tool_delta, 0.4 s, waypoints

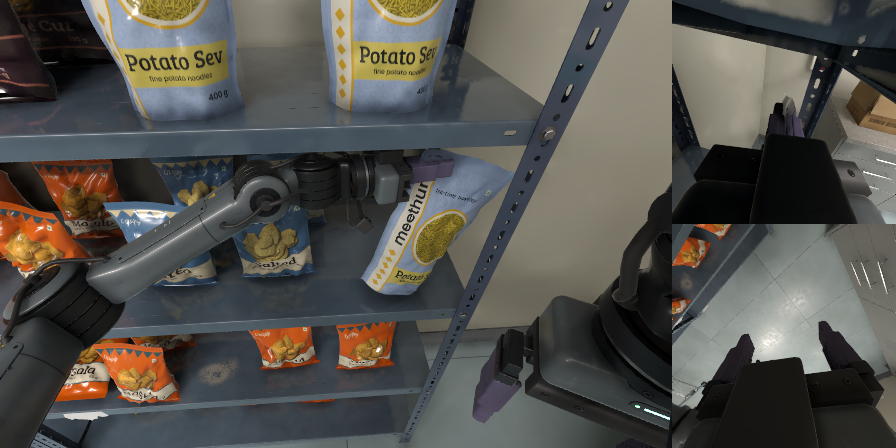R 171 287 82, 0 100 0, 91 0 -42, 94. L 170 270 447, 97 0 23, 23 0 -97, 6. Base. Head 25 41. Camera 576, 0 66 75, 100 0 0

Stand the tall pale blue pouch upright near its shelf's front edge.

R500500500 L490498490500500500497 B500500500 E502500
